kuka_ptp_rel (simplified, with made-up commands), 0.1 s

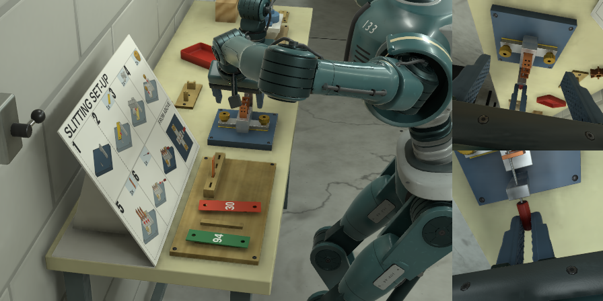R joints 102 44 -104 118 -86 82 -17, 390 -156 90, 0 -1 -100, 100 -1 0, 10. L joints 116 43 -116 116 -57 47 143, 393 53 150, -3 -54 -84, 100 -8 1, 85. Torso joints 385. Base. Camera 216 1493 891, 12 -85 -52, -99 -15 1

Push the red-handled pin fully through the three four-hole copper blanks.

R: PTP_REL {A1 -0.07, A2 -0.38, A3 0.07, A4 -0.10, A5 0.01, A6 -0.04, A7 0.29}
R: GRIP(0.3)
L: PTP_REL {A1 0.02, A2 -0.05, A3 0.00, A4 0.00, A5 -0.01, A6 -0.01, A7 0.05}
